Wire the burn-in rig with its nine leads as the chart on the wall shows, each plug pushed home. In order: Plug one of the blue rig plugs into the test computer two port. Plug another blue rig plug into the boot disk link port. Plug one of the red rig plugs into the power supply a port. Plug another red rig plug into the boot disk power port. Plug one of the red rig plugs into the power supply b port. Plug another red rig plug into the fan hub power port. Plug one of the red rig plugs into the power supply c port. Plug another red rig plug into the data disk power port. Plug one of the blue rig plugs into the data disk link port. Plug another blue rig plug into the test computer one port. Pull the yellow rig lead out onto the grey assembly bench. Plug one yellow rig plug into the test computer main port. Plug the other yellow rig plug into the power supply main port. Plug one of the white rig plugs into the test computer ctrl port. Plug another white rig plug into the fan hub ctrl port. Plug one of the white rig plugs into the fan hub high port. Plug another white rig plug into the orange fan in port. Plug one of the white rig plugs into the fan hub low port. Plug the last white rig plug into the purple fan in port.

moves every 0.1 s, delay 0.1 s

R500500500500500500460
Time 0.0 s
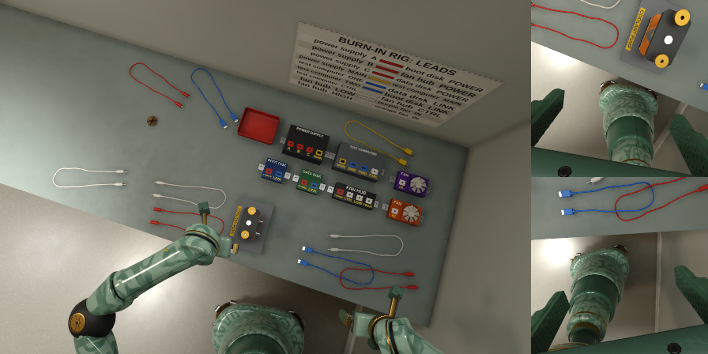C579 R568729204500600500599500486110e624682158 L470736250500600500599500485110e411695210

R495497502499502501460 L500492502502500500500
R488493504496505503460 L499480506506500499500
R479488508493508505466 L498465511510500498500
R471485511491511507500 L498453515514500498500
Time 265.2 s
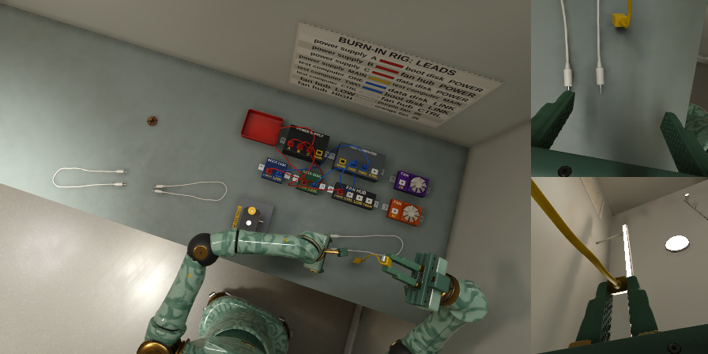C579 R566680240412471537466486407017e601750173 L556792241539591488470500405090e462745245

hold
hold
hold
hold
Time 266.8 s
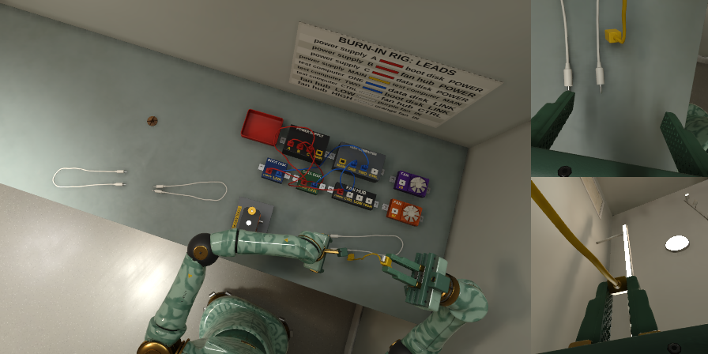C579 R566680240412471537466486407017e601750173 L556792241539591488470500405090e462745245

hold
hold
hold
hold
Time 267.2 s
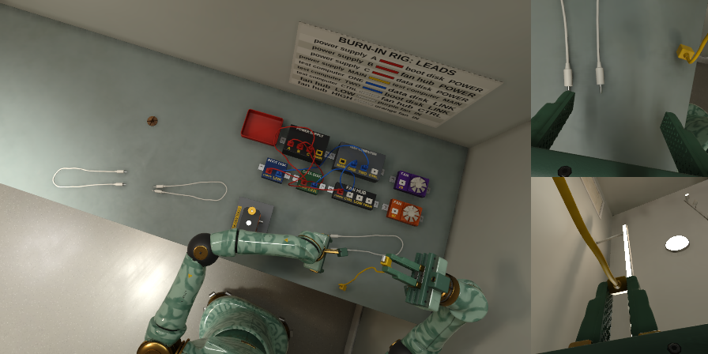C579 R566680240412471537466486407017e601750173 L556792241539591488470500405090e462745245

hold
hold
hold
hold
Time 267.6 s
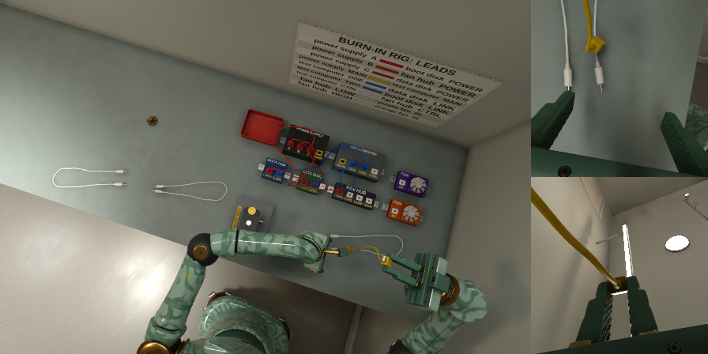C579 R566680240412471537466486407017e601750173 L556792241539591488470500405090e462745245

hold
hold
hold
hold
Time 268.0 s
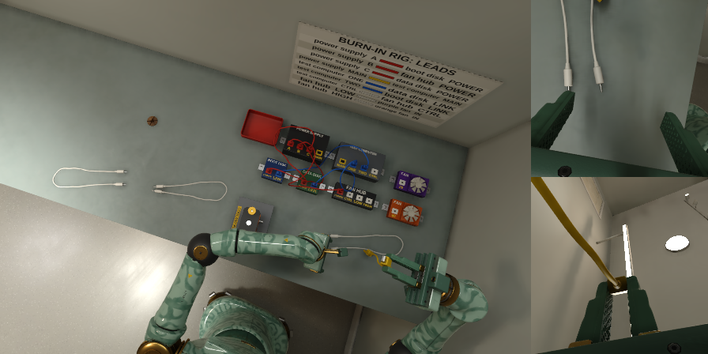C579 R566680240412471537466486407017e601750173 L556792241539591488470500405090e462745245

hold
hold
hold
hold
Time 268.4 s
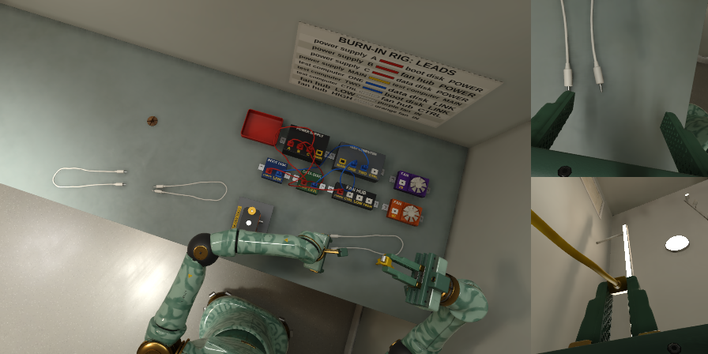C579 R566680240412471537466486407017e601750173 L556792241539591488470500405090e462745245

hold
hold
hold
hold
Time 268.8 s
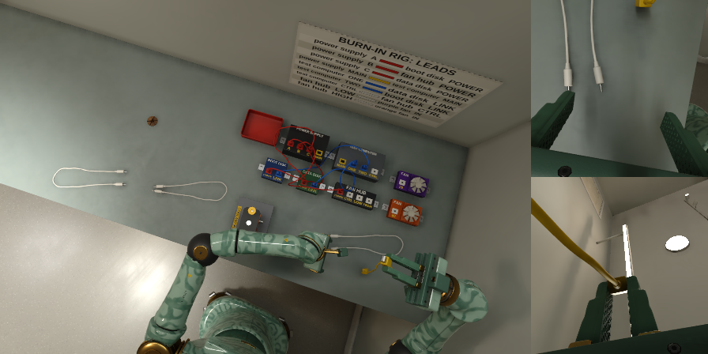C579 R566680240412471537466486407017e601750173 L556792241539591488470500405090e462745245

hold
hold
hold
hold
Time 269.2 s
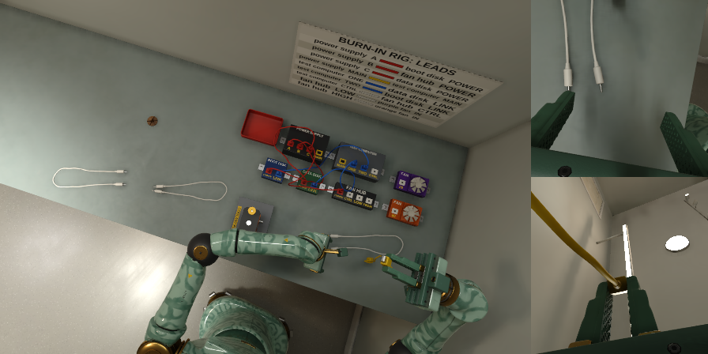C579 R566680240412471537466486407017e601750173 L556792241539591488470500405090e462745245

hold
hold
hold
hold
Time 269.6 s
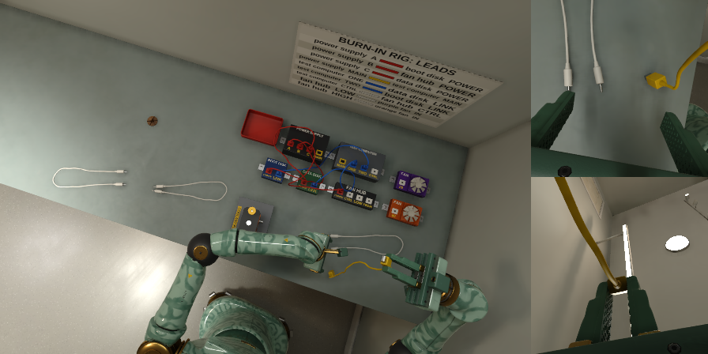C579 R566680240412471537466486407017e601750173 L556792241539591488470500405090e462745245

hold
hold
hold
hold
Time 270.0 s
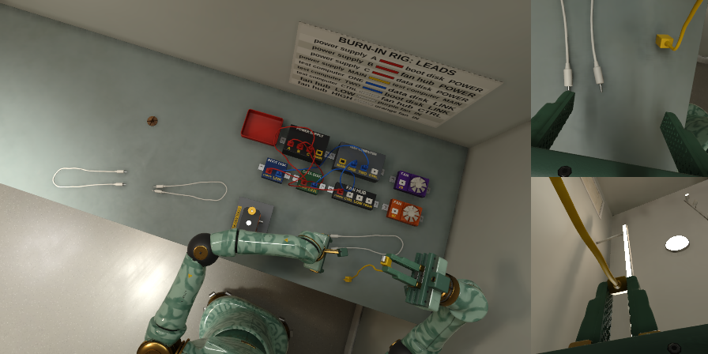C579 R566680240412471537466486407017e601750173 L556792241539591488470500405090e462745245

hold
hold
hold
hold
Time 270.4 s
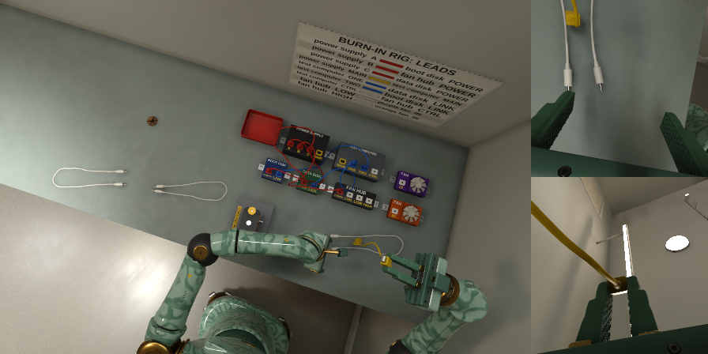C579 R566680240412471537466486407017e601750173 L556792241539591488470500405090e462745245

hold
hold
hold
hold
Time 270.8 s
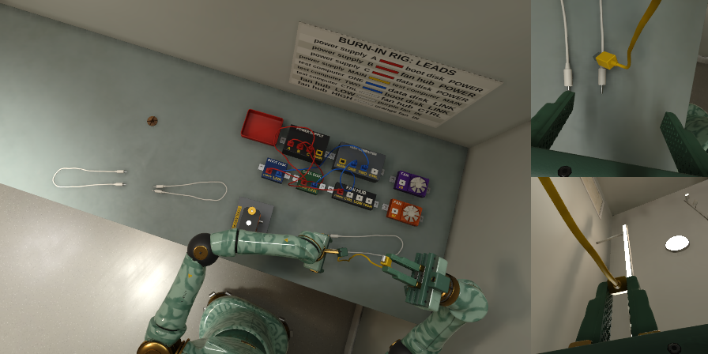C579 R566680240412471537466486407017e601750173 L556792241539591488470500405090e462745245

hold
hold
hold
hold
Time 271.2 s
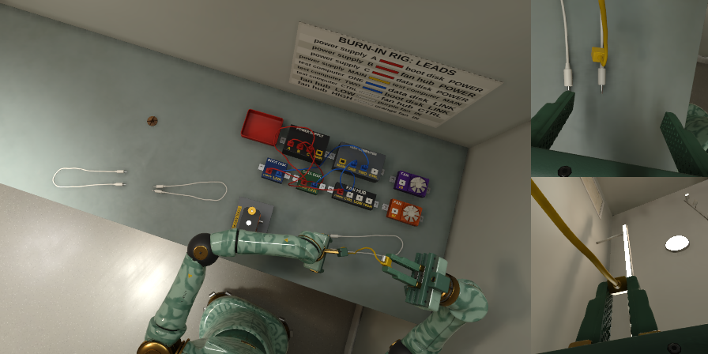C579 R566680240412471537466486407017e601750173 L556792241539591488470500405090e462745245

hold
hold
hold
hold
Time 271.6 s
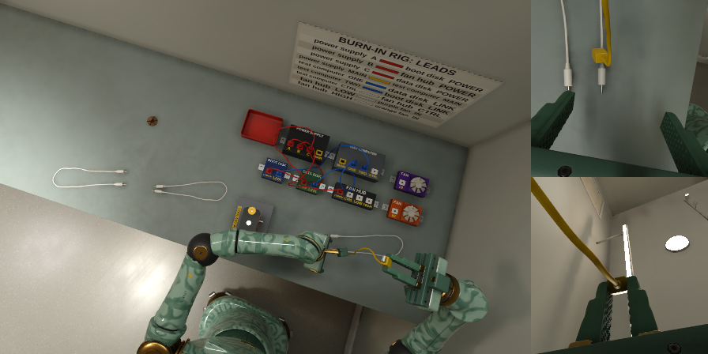C579 R566680240412471537466486407017e601750173 L556792241539591488470500405090e462745245

hold
hold
hold
hold
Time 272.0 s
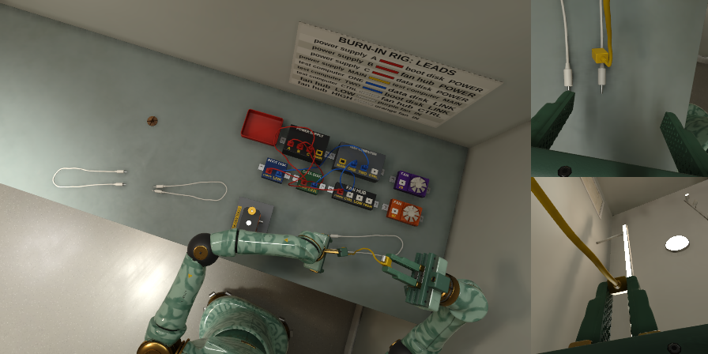C579 R566680240412471537466486407017e601750173 L556792241539591488470500405090e462745245

hold
hold
R500494499
R500489499
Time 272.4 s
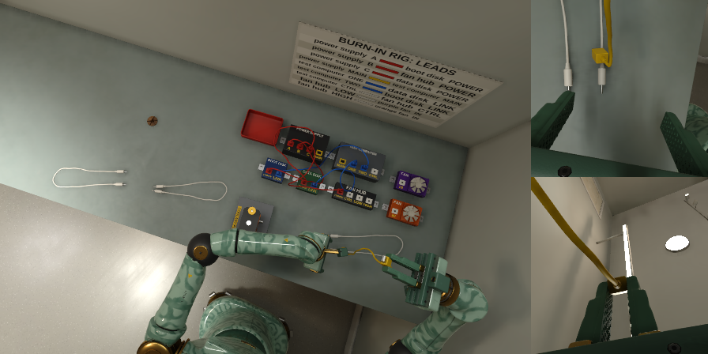C579 R566679240412471537466486407017e601750173 L556792241539591488470500405090e462745245

R499491499
hold
hold
hold
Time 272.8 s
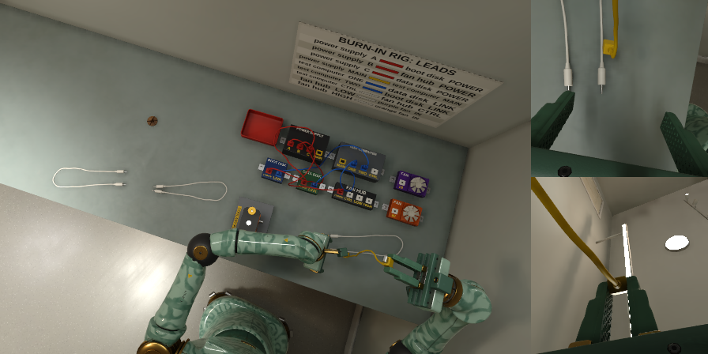C579 R566677240412471537466486407017e601747174 L555792241539591488470500405090e462745245

hold
hold
hold
hold
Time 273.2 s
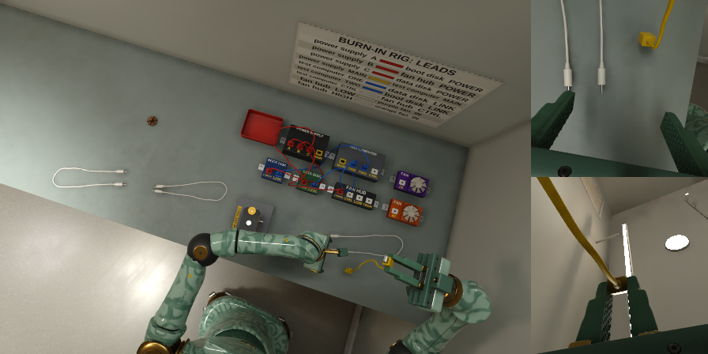C579 R566677240412471537466486407017e601748173 L555792241539591488470500405090e462745245

hold
hold
hold
hold
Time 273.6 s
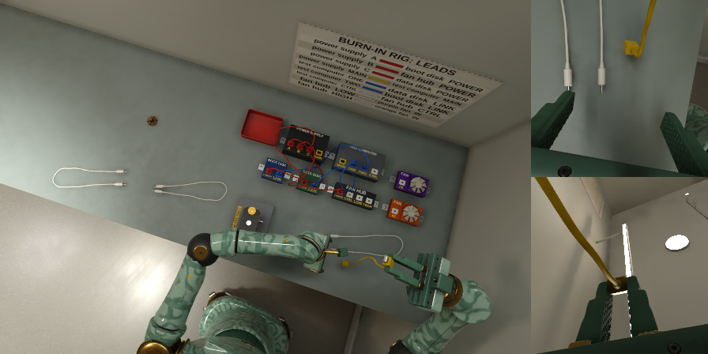C579 R566677240412471537466486407017e601748173 L556792241539591488470500405090e462745245

hold
hold
hold
hold
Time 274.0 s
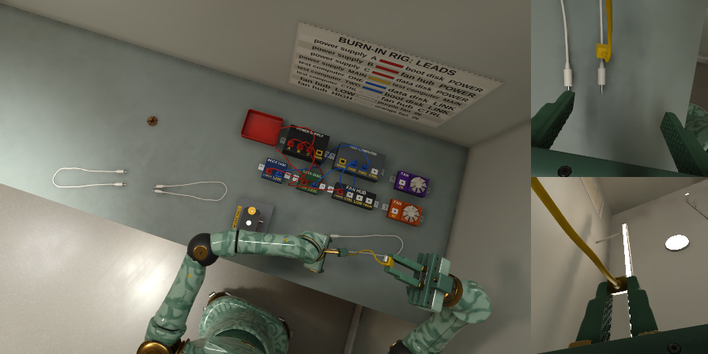C579 R566677240412471537466486407017e601748173 L556792241539591488470500405090e462745245

hold
hold
hold
hold
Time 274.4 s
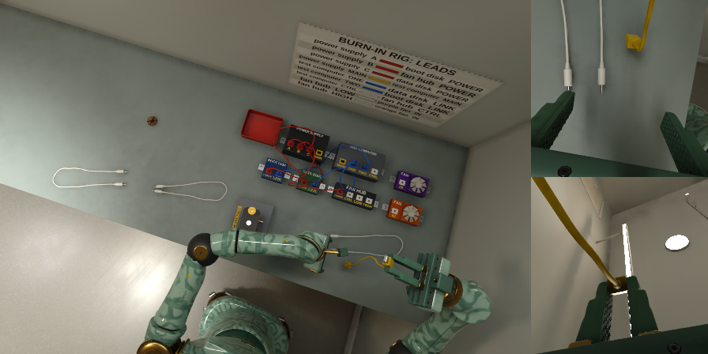C579 R566677240412471537466486407017e601748173 L556792241539591488470500405090e462745245

hold
hold
hold
hold
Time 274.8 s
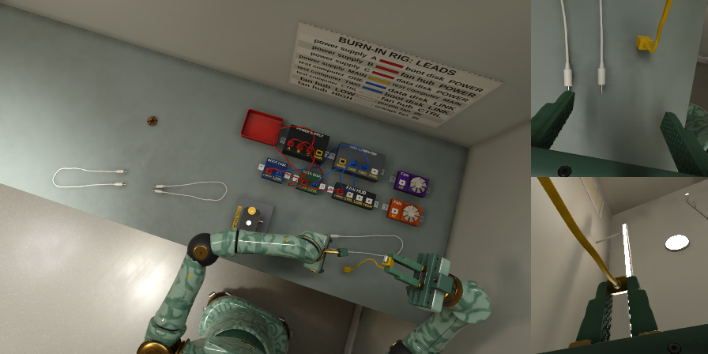C579 R566677240412471537466486407017e601748173 L556792241539591488470500405090e462745245

hold
hold
hold
hold
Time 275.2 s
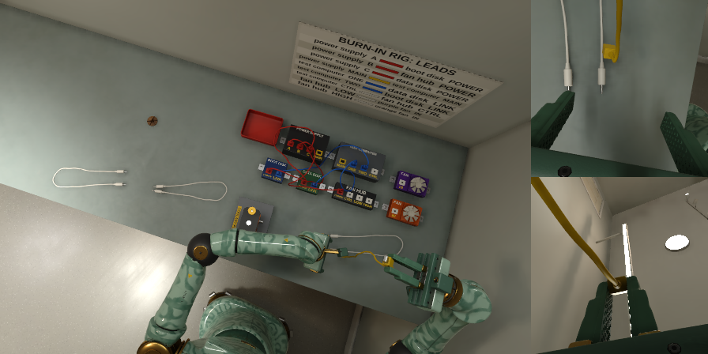C579 R566677240412471537466486407017e601748173 L556792241539591488470500405090e462745245

hold
hold
hold
hold
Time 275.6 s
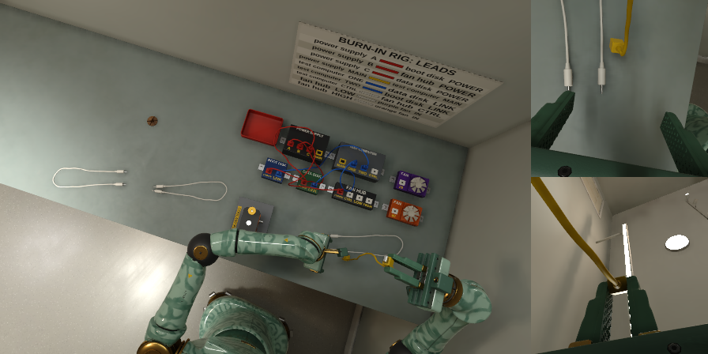C579 R566677240412471537466486407017e601748173 L556792241539591488470500405090e462745245

hold
hold
hold
hold
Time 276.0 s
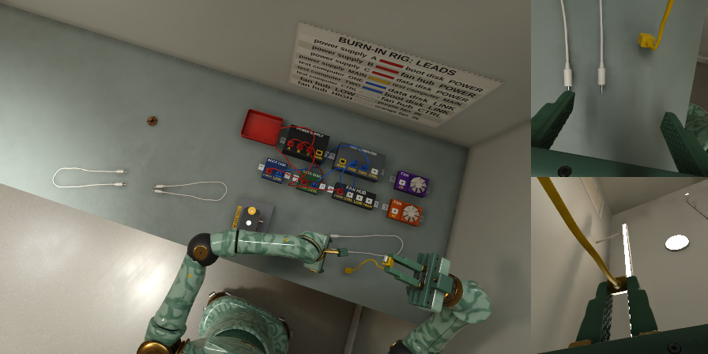C579 R566677240412471537466486407017e601748173 L556792241539591488470500405090e462745245

hold
hold
hold
hold
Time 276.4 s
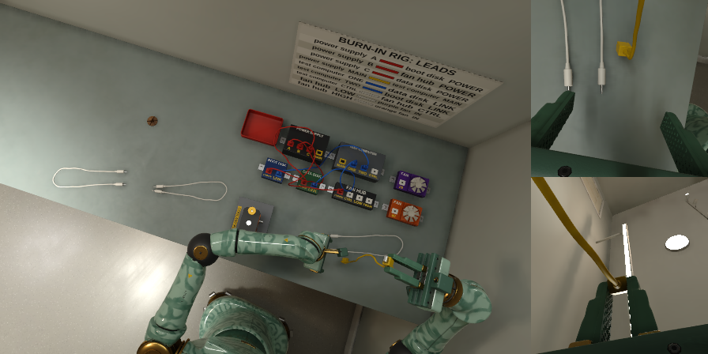C579 R566677240412471537466486407017e601748173 L556792241539591488470500405090e462745245

hold
hold
hold
hold
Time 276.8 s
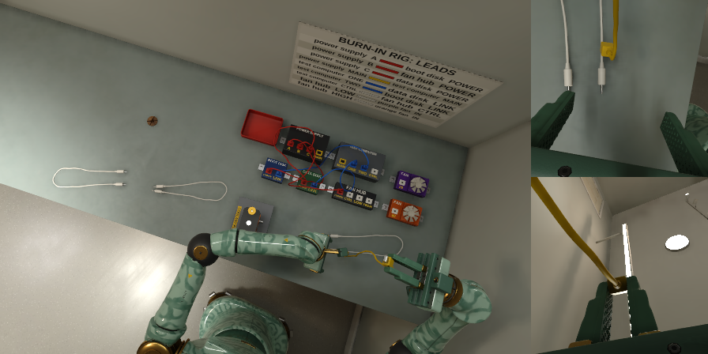C579 R566677240412471537466486407017e601748173 L556792241539591488470500405090e462745245

hold
hold
hold
hold
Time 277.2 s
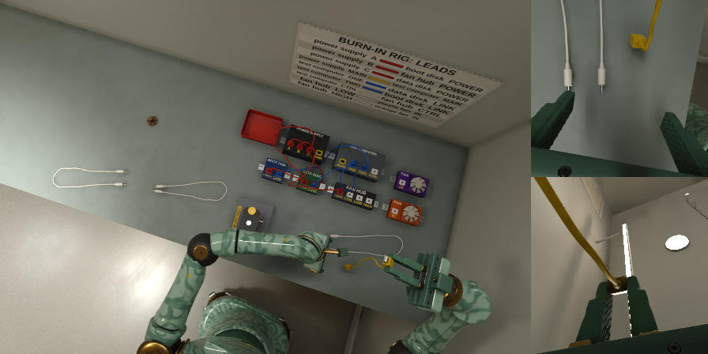C579 R566677240412471537466486407017e601748173 L556792241539591488470500405090e462745245

hold
hold
hold
hold
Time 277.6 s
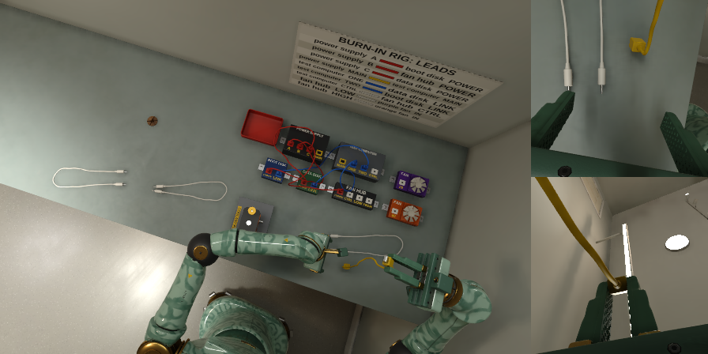C579 R566677240412471537466486407017e601748173 L556792241539591488470500405090e462745245

hold
hold
hold
hold
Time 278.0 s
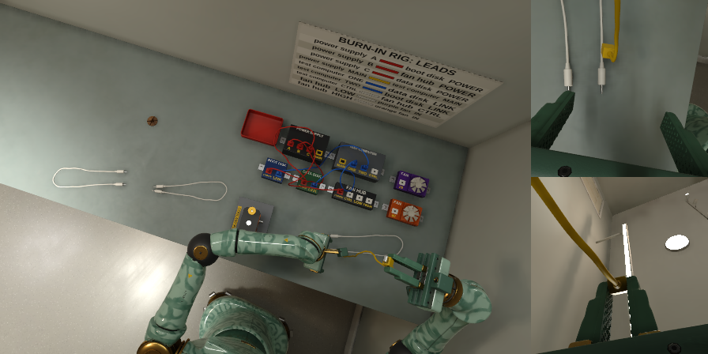C579 R566677240412471537466486407017e601748173 L556792241539591488470500405090e462745245

hold
hold
hold
hold
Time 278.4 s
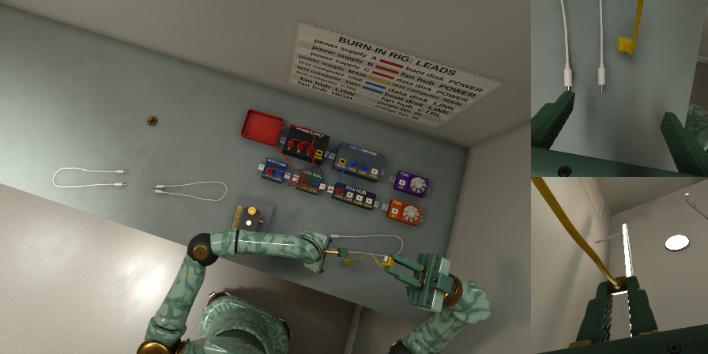C579 R566677240412471537466486407017e601748173 L556792241539591488470500405090e462745245

hold
hold
hold
hold
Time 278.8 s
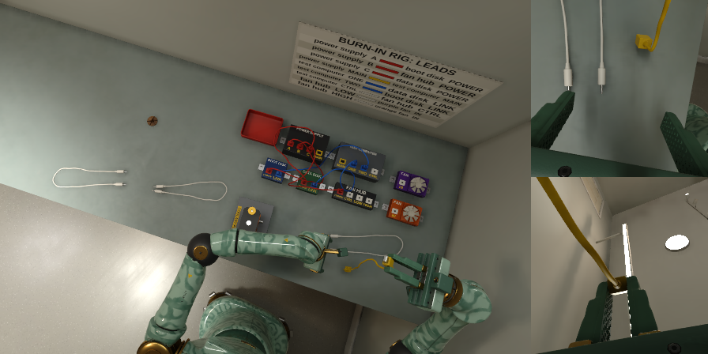C579 R566677240412471537466486407017e601748173 L556792241539591488470500405090e462745245

hold
hold
hold
hold
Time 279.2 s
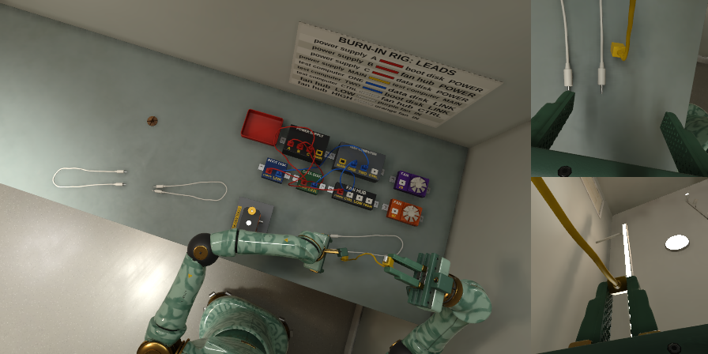C579 R566677240412471537466486407017e601748173 L556792241539591488470500405090e462745245

hold
hold
hold
hold
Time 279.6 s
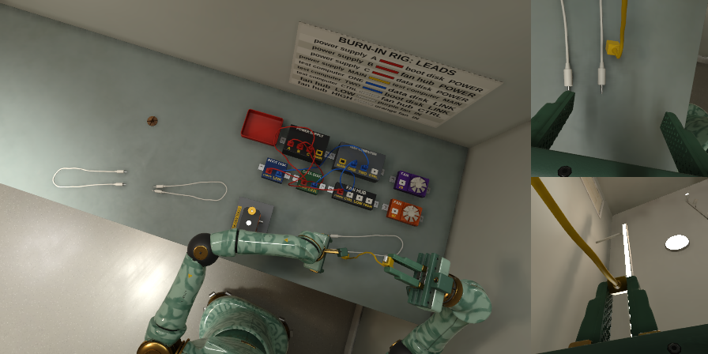C579 R566677240412471537466486407017e601748173 L556792241539591488470500405090e462745245

hold
hold
hold
hold
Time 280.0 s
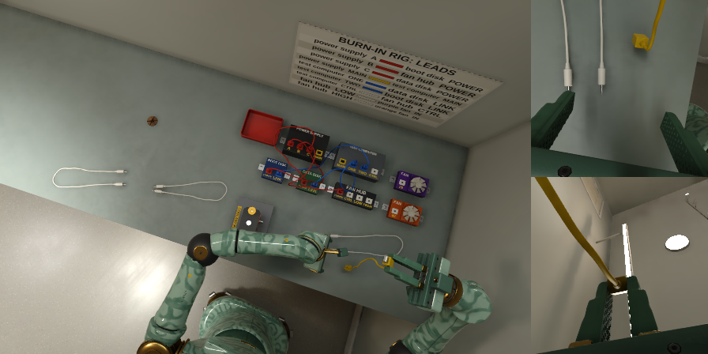C579 R566677240412471537466486407017e601748173 L556792241539591488470500405090e462745245

hold
hold
hold
hold
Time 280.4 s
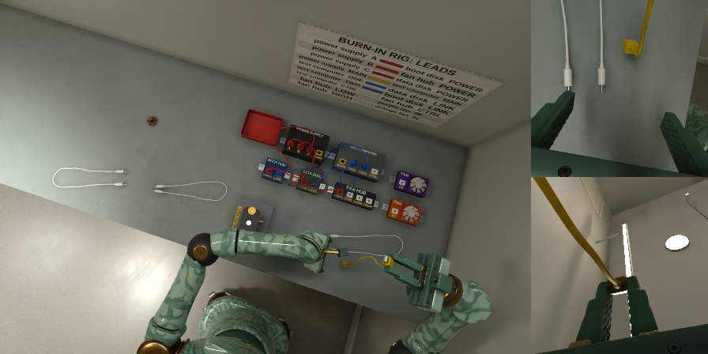C579 R566677240412471537466486407017e601748173 L556792241539591488470500405090e462745245

hold
hold
hold
hold
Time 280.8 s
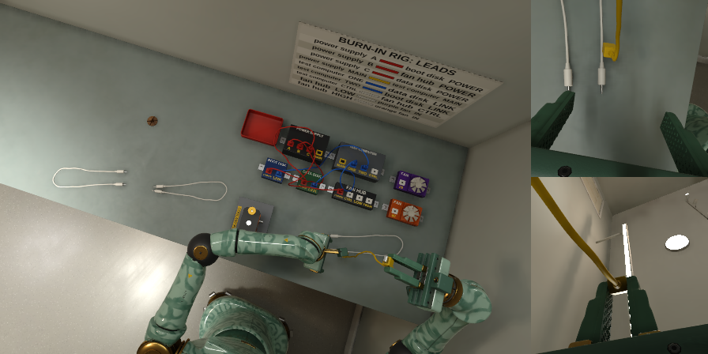C579 R566677240412471537466486407017e601748173 L556792241539591488470500405090e462745245

hold
hold
hold
hold
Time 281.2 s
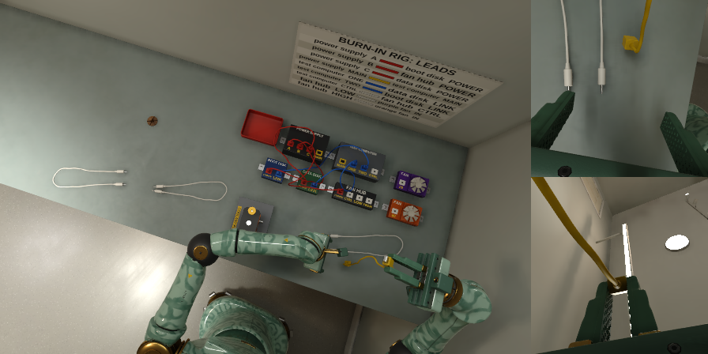C579 R566677240412471537466486407017e601748173 L556792241539591488470500405090e462745245

hold
hold
hold
hold
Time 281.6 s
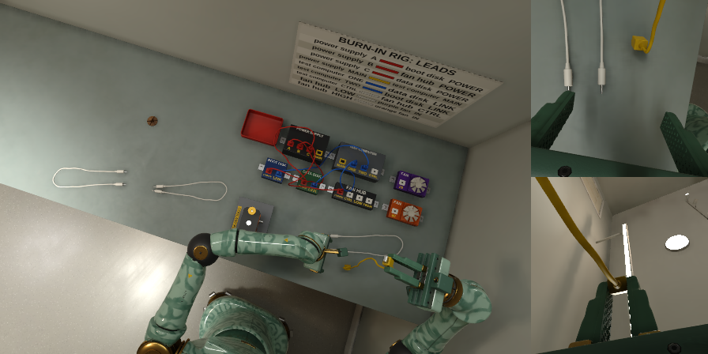C579 R566677240412471537466486407017e601748173 L556792241539591488470500405090e462745245

hold
hold
hold
hold
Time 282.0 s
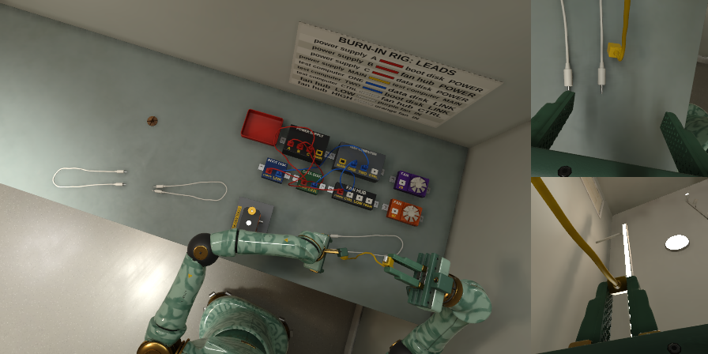C579 R566677240412471537466486407017e601748173 L556792241539591488470500405090e462745245

hold
hold
hold
hold
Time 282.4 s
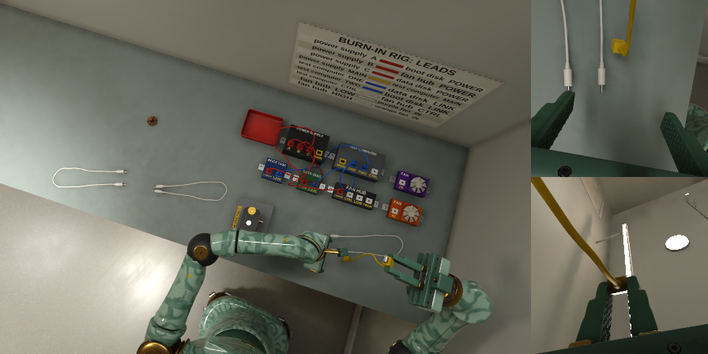C579 R566677240412471537466486407017e601748173 L556792241539591488470500405090e462745245

hold
hold
hold
hold
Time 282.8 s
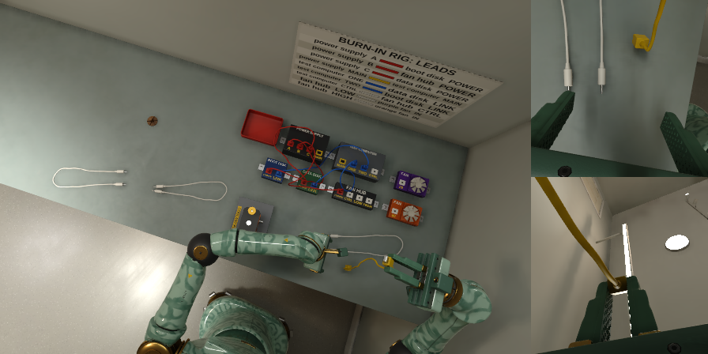C579 R566677240412471537466486407017e601748173 L556792241539591488470500405090e462745245

hold
hold
hold
hold
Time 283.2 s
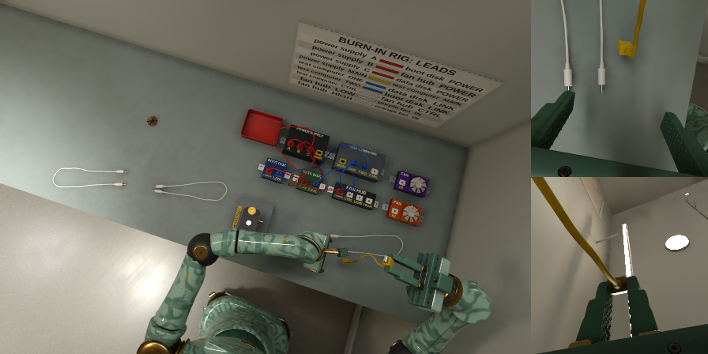C579 R566677240412471537466486407017e601748173 L556792241539591488470500405090e462745245

hold
hold
hold
hold
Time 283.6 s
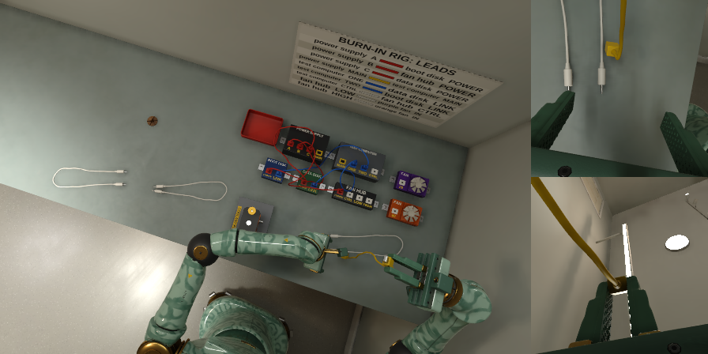C579 R566677240412471537466486407017e601748173 L556792241539591488470500405090e462745245

hold
hold
hold
hold
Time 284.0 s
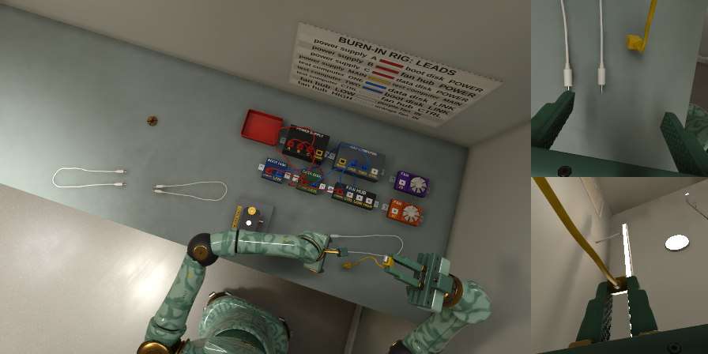C579 R566677240412471537466486407017e601748173 L556792241539591488470500405090e462745245

hold
hold
hold
hold
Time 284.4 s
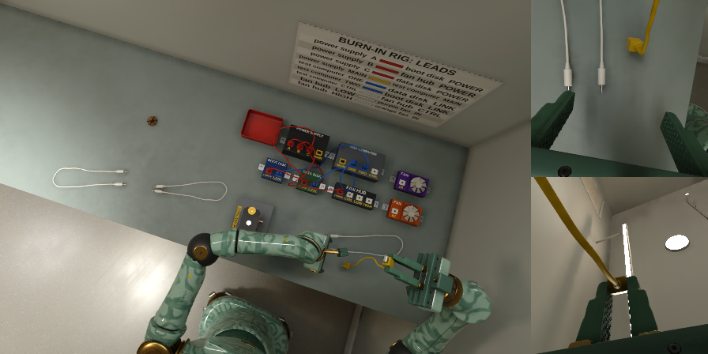C579 R566677240412471537466486407017e601748173 L556792241539591488470500405090e462745245

hold
hold
hold
hold
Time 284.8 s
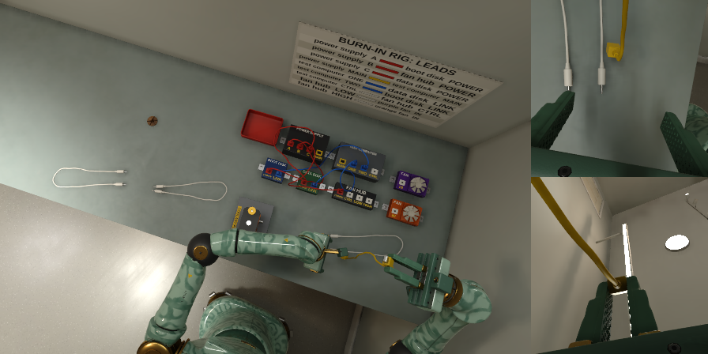C579 R566677240412471537466486407017e601748173 L556792241539591488470500405090e462745245

hold
hold
hold
hold
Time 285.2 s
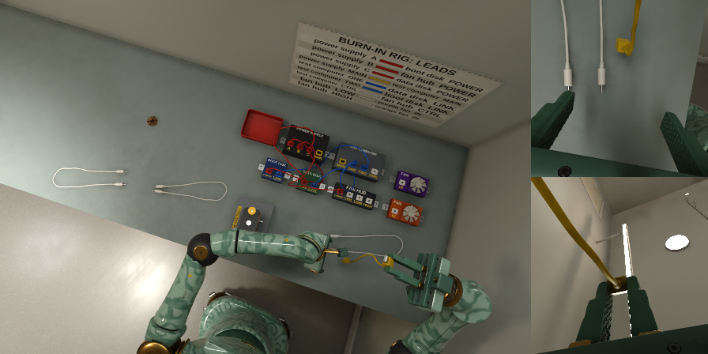C579 R566677240412471537466486407017e601748173 L556792241539591488470500405090e462745245

hold
hold
hold
hold
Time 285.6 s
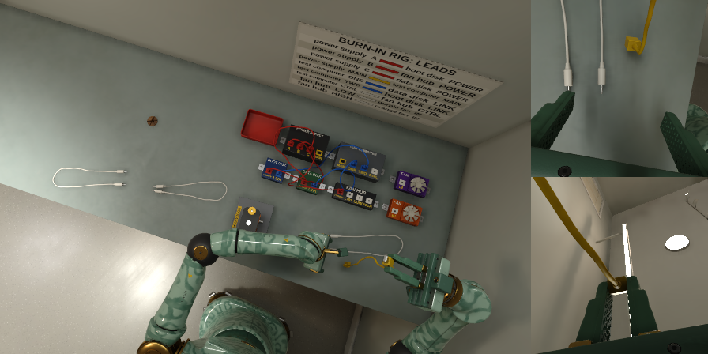C579 R566677240412471537466486407017e601748173 L556792241539591488470500405090e462745245

hold
hold
hold
hold
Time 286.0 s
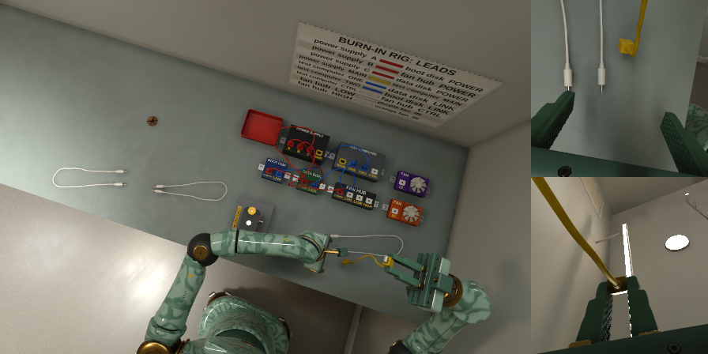C579 R566677240412471537466486407017e601748173 L556792241539591488470500405090e462745245

hold
hold
R498493494500498500500 L500497493501497495500
R497488488500496500500 L501494486501494489500
